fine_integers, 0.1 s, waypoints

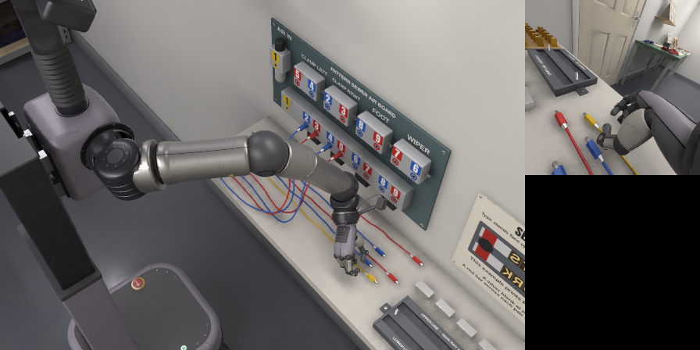R 444 -490 29, 20 -49 -85, -92 -38 0, 10, tips 15 23 90, 15 55 92, 6 36 62, -8 34 56. Base. Camera -143 -952 1269, 36 52 -77, 80 -60 -4
44412,-49031,2949,22937,-15326,6512,974,1472,2326,9033,1463,5491,9197,567,3628,6177,-847,3366,5551,0,0,0

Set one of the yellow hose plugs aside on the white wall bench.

45117,-50680,1657,22924,-15293,6555,1049,1477,2321,9034,1466,5482,9150,568,3602,6108,-849,3400,5527,-34,-2,-1
